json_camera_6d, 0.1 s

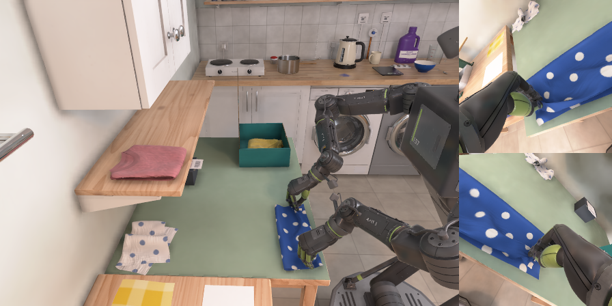R 257 207 1170, 1 86 51, -100 2 0, 0, tips 12 51 121, 21 46 124, 1 53 127, -12 47 122, -28 49 109. L 249 330 966, 3 86 51, 100 -4 1, 0, tips 16 -40 125, 21 -51 126, 5 -48 126, -12 -47 122, -27 -49 109. Base. Camera 1625, -3 -86 -51
{"right": {"position": [0.257, 0.207, 1.170], "rotation": [0.009, 0.509, -0.861, -1.000, 0.017, 0.000], "gripper": 0.000, "thumb": [0.012, 0.051, 0.121], "index": [0.021, 0.046, 0.124], "middle": [0.001, 0.053, 0.127], "ring": [-0.012, 0.047, 0.122], "little": [-0.028, 0.049, 0.109]}, "left": {"position": [0.249, 0.330, 0.966], "rotation": [-0.031, -0.505, 0.863, 0.999, -0.043, 0.010], "gripper": 0.000, "thumb": [0.016, -0.040, 0.125], "index": [0.021, -0.051, 0.126], "middle": [0.005, -0.048, 0.126], "ring": [-0.012, -0.047, 0.122], "little": [-0.027, -0.049, 0.109]}, "base": [0.000, 0.000, 0.000]}

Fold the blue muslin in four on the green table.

{"right": {"position": [0.255, 0.207, 1.170], "rotation": [0.009, 0.509, -0.861, -1.000, 0.017, 0.000], "gripper": 0.000, "thumb": [0.019, 0.079, 0.104], "index": [0.018, 0.027, 0.114], "middle": [0.005, 0.038, 0.119], "ring": [-0.012, 0.048, 0.122], "little": [-0.028, 0.049, 0.109]}, "left": {"position": [0.247, 0.330, 0.966], "rotation": [-0.031, -0.505, 0.863, 0.999, -0.043, 0.011], "gripper": 0.000, "thumb": [0.021, -0.081, 0.102], "index": [0.019, -0.027, 0.115], "middle": [0.005, -0.037, 0.119], "ring": [-0.012, -0.047, 0.122], "little": [-0.027, -0.049, 0.109]}, "base": [0.000, 0.000, 0.000]}
